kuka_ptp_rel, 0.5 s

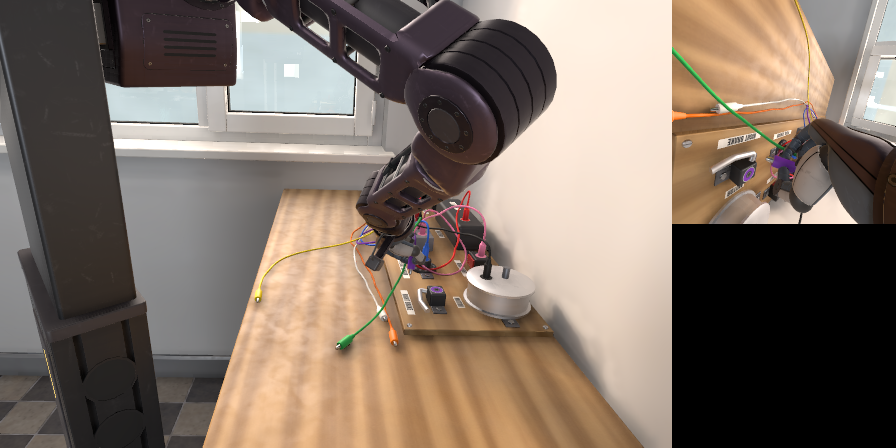R joints 23 67 -83 119 -23 -34 9, 361 -214 93, 69 -31 -66, 19 95 -25, 0, tips 12 30 90, 15 47 91, 5 37 53, -8 35 47, -18 35 43. Torso joints 819. Base. Camera -185 -641 420, 60 71 -36, 77 -64 3

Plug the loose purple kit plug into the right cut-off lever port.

PTP_REL {A1 -11.80, A2 -8.98, A3 8.81, A4 -11.40, A5 -35.42, A6 -15.54, A7 30.30}
GRIP(0.0)
